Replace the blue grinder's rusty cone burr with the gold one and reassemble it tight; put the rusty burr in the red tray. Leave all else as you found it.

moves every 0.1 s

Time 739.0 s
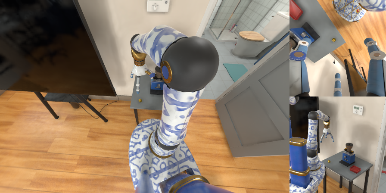C556 R493620359500600500406500466142t500418647i571541647m429541647e520531287

hold
B503500494
B511501479
B520502461
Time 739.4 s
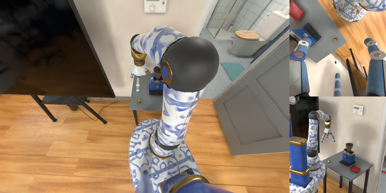C556 R493620359500600500406500466142t500418647i571541647m429541647e520531286

B527502449
B528501446
B525501452
B517501467
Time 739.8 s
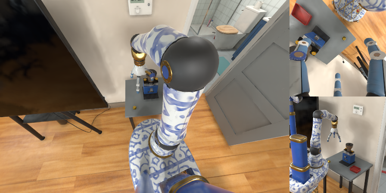C556 R493620359500600500406500466142t500418647i571541647m429541647e520531285

hold
hold
hold
hold
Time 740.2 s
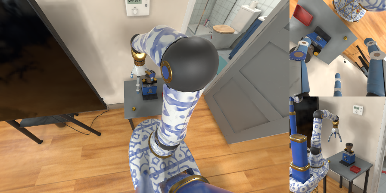C556 R493620359500600500406500466142t500418647i571541647m429541647e520531287

hold
hold
R501494503500509500500t500504500i497498500m503498500
R504490509500521500500t500509500i492495500m508495500
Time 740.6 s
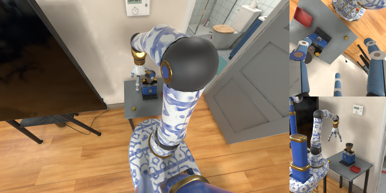C556 R493618360500600500403500475142t500421647i569540647m431540647e520531287

R510493522500534500500t500512500i490494500m510494500
R515501534500544500500t500510500i491495500m509495500
R519507544500550500500t500507500i492496500m508496500
R521510548500552500500t500506500i497498500m503498500
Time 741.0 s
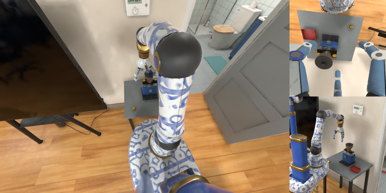C556 R500619375500600499408500539117t500433647i557533647m443533647e518533297

R522512550500554500500i497498500m503498500
R522513549501554499500t500504501i487492501m513492501
R520514544501551499500t500496500i499500500m501500500
R517515537501546500500t500499500i498499500m502499500
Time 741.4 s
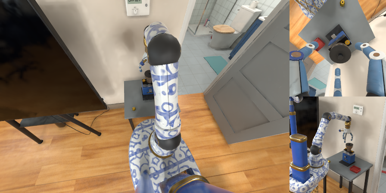C556 R509625394500600498460501592106t500435647i551530648m449530648e514541314

R511515524502535500500t500500499i505503499m495503499
R505513512502522500500
R501508503501511500500
hold
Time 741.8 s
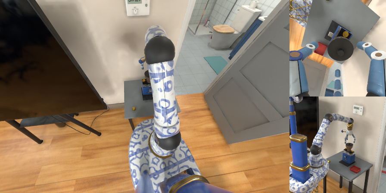C556 R511630399500600499488501599111t500436647i555532647m445532647e512546321

R500501500501501500500
hold
hold
hold
hold
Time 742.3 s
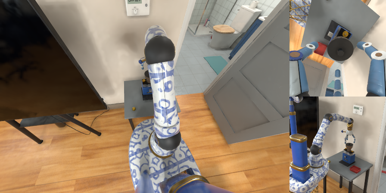C556 R511630399500600500489500599111t500436647i555532647m445532647e512545320

R500504505500499500500
R499510509500498500500
R499517508
R500521504
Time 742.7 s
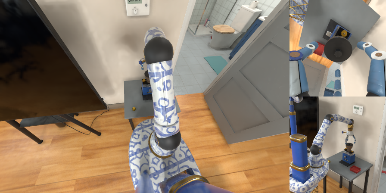C556 R510634402500600500487500599111t500436647i555532647m445532647e511548323

R501522501
R500521500
R500516499
R500510500
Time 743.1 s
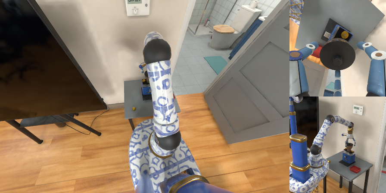C556 R510642402500600500487500599111t500436647i555532647m445532647e511550326

hold
R500501500
Rt500506500i498499500m502499500
Rt500508500i496498500m504498500
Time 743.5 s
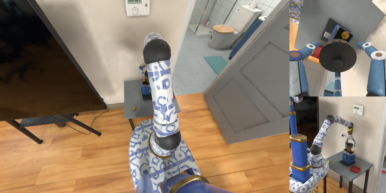C556 R510644402500600500487500599110t500437647i555532647m445532647e511550326

R500500500
Rt500502500i496498500m504498500
Ri496498500m504498500
Ri496498500m504498500
Rt500501500i496497500m504497500
Rt500503500i496497500m504497500
